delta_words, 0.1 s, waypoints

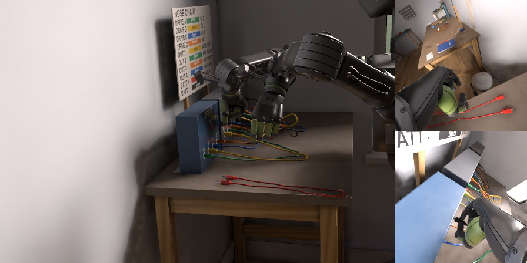R 68 398 1548, -15 99 0, 30 5 95, 1, tips 17 35 106, 19 56 108, 7 45 63, -10 43 56, -22 42 51. L 127 367 1222, -22 97 8, 31 -1 95, 9, tips 18 -30 106, 18 -65 108, 7 -43 74, -10 -40 66, -22 -39 59. Base. Camera 504, -2 26 97, 100 7 0

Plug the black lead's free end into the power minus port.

R right 0 tipaway 1 ccw 1 tipleft 2 close 1t503514492i503486491m500500500r500500500l501499501 L right 1 tipaway 0 open 1t499500500i501500500m500500500r500500500l500500500 B500500500
